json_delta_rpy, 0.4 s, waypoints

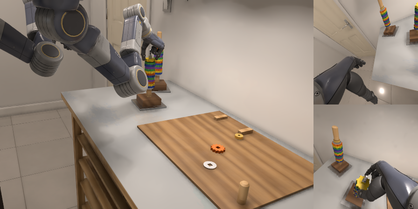R 640 -206 225, 24 27 -93, 74 -68 0, 30, tips 15 15 125, 15 75 126, 6 45 63, -10 42 56, -22 42 51. L 489 163 240, 0 0 -100, -100 0 0, 96, tips 15 12 123, 21 -106 124, 4 -106 125, -13 -107 122, -28 -104 102. Base. Camera -504 -727 501, 86 36 -37, 40 -91 5

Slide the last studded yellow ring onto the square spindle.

{"right": {"position": {"x": 0.0, "y": -0.1, "z": -2.1}, "rotation": {"roll": 0.0, "pitch": 0.0, "yaw": -0.1}, "grip": 0.39, "thumb": {"thumb_x": 0.0, "thumb_y": -4.2, "thumb_z": 0.0}, "index": {"index_x": 0.0, "index_y": 6.5, "index_z": -0.1}, "middle": {"middle_x": 0.0, "middle_y": -0.5, "middle_z": 2.5}, "ring": {"ring_x": -0.1, "ring_y": -0.4, "ring_z": 0.9}, "little": {"little_x": 0.4, "little_y": 0.0, "little_z": -0.1}}, "left": {"position": {"x": -0.1, "y": -0.2, "z": 0.1}, "rotation": {"roll": 0.0, "pitch": -0.1, "yaw": 0.0}}, "base": {"forward": -0.2, "left": -0.1, "turn_left": 0.0}}
